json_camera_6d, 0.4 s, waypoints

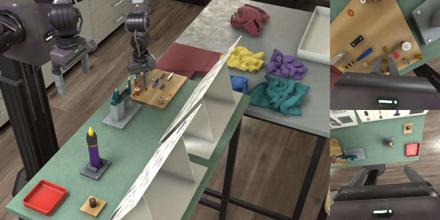R -272 -90 1243, 0 77 63, -44 57 -69, 110. L -96 -111 1753, 0 77 63, -91 25 -32, 20. Base. Camera 1047, 0 -77 -63
{"right": {"position": [-0.272, -0.090, 1.243], "rotation": [0.896, 0.285, -0.340, -0.443, 0.567, -0.694], "gripper": 0.110}, "left": {"position": [-0.096, -0.111, 1.753], "rotation": [0.406, 0.580, -0.707, -0.914, 0.255, -0.316], "gripper": 0.020}, "base": [0.000, 0.000, 0.000]}

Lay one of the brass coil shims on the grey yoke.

{"right": {"position": [-0.272, -0.090, 1.243], "rotation": [0.896, 0.284, -0.340, -0.443, 0.567, -0.694], "gripper": 0.110}, "left": {"position": [-0.096, -0.109, 1.757], "rotation": [0.406, 0.579, -0.706, -0.914, 0.254, -0.317], "gripper": 0.013}, "base": [0.000, 0.000, 0.000]}
